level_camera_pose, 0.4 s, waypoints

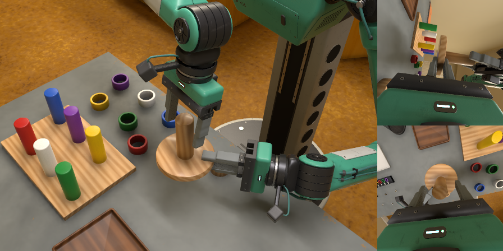R -8 561 521, -15 98 -12, -61 1 79, 76. L 39 646 510, -98 0 20, 0 -100 0, 15. Camera 791, 0 73 68, 100 0 0
R498640380485598488439501579076 L510661377402500520500400500015

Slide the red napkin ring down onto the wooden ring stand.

R496628383486598489437500578076 L510661377402500520500400500000
